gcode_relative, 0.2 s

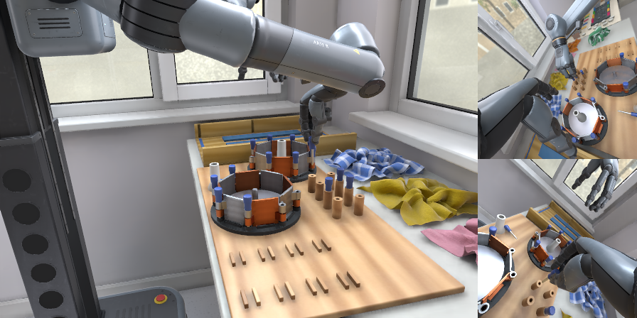R 560 -246 156, 1 4 -100, -1 100 4, 5, tips 16 36 124, 25 59 125, 6 57 124, -13 41 59. L 499 -30 274, 1 -1 -100, -65 76 -1, 96, tips 17 13 122, 29 -106 123, 6 -107 125, -18 -107 121. Base. Camera 236 -916 368, 21 92 -34, 97 -23 -4

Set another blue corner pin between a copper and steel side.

T1 G91 G1 X-24.0 Y-26.7 Z12.9 A0.5 B-0.3 C-0.1 S0.0
T1 M100 (thumb) 1.4 6.3 -4.6
T1 M100 (index) -1.0 -4.3 -2.8
T1 M100 (middle) 0.0 -3.4 -2.3
